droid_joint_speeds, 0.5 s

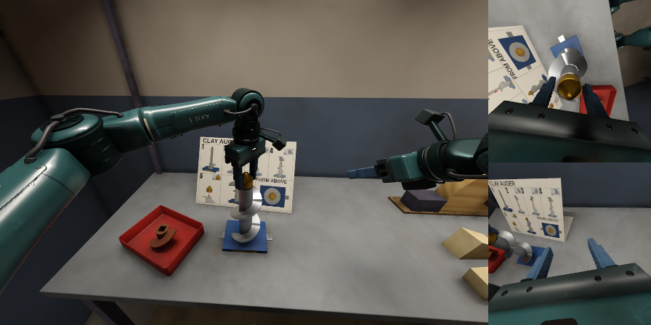R joints 117 82 -100 127 -101 56 31, 476 -283 1186, 73 27 -63, 34 -94 0, 68. L joints 103 13 -89 76 -79 97 -63, 498 18 1134, 1 0 -100, -79 61 -1, 53. Torso joints 457. Base. Camera 120 5 1410, 87 4 -50, 5 -100 0

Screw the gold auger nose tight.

[0.00, 0.00, 0.00, 0.00, 0.00, 0.00, 0.00, 0.39, 0.09, -0.01, -0.14, -0.01, 0.12, -0.08, 2.04, 0.52, 0.000, 0.000, 0.000, 0.000]
